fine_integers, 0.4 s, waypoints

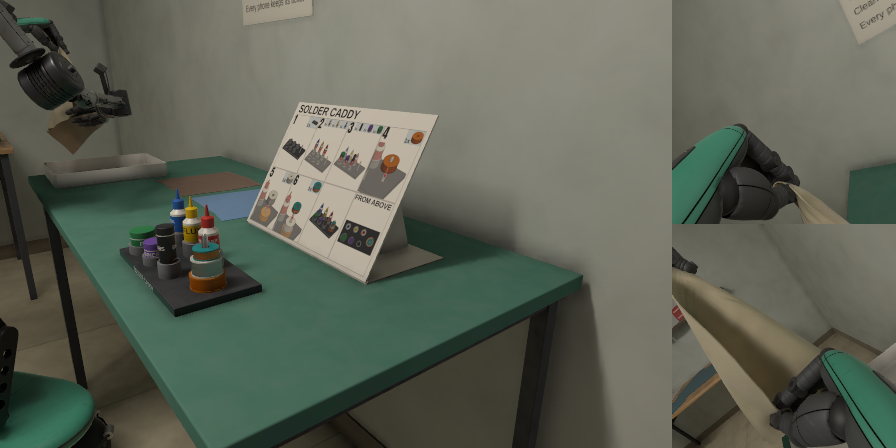R 456 -57 214, -24 94 -25, 97 25 2, 0, tips 15 41 125, 22 49 125, 6 48 126, -13 47 121, -27 49 110. L 506 -13 387, 50 -32 -80, -81 16 -57, 0, tips 15 -42 125, 22 -52 126, 4 -45 124, -12 -47 122, -27 -49 110. Base. Camera -794 -1180 334, 93 22 -30, 24 -97 0
45593,-5701,21354,-11647,-15332,-9285,0,1505,4111,12459,2165,4883,12519,637,4804,12606,-1274,4667,12142,-2740,4892,10963,50641,-1261,38689,-16953,22178,-8614,0,1517,-4234,12485,2232,-5199,12620,411,-4463,12391,-1215,-4697,12194,-2716,-4926,10957,0,0,0

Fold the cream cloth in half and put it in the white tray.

47115,-7684,21864,-11389,-16757,-8529,0,1968,7680,10489,1859,2901,11581,472,3651,11946,-1274,4660,12142,-2732,4888,10963,50154,-1305,38518,-17901,21261,-8385,0,1985,-7864,10477,1823,-2818,11466,552,-3739,12002,-1214,-4758,12194,-2709,-4924,10957,3,1,3
